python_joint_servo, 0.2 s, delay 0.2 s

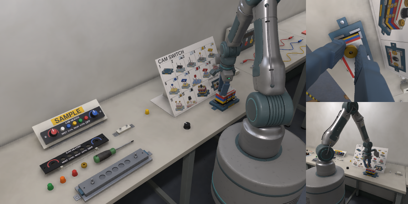R joints 24 27 127 -2 18 96, 444 -189 91, 11 -6 -99, 87 -47 13, 23. Torso joints 169. Base. Camera -475 775 956, 69 -42 -59, -52 -86 0
arm.servo_j([0.421, 0.475, 2.214, -0.042, 0.322, 1.679])
arm.gripper.move(0.023)
torso.move(0.169)
base.move(0.000, 0.000, 0.000)

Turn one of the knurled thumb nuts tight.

arm.servo_j([0.421, 0.479, 2.206, -0.044, 0.327, 1.690])
arm.gripper.move(0.038)
